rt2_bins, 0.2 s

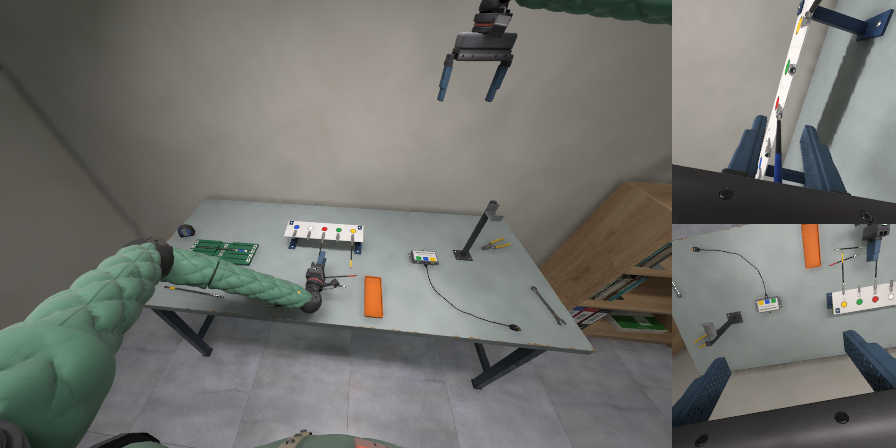R 800 -296 742, 0 0 -100, 0 100 0, 110. L 774 87 119, 99 -15 0, -1 -5 -100, 34. Camera 150 3 880, 74 3 -67, 4 -100 0

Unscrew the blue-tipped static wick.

0 128 128 128 128 128 128 0 137 137 127 132 128 128 209
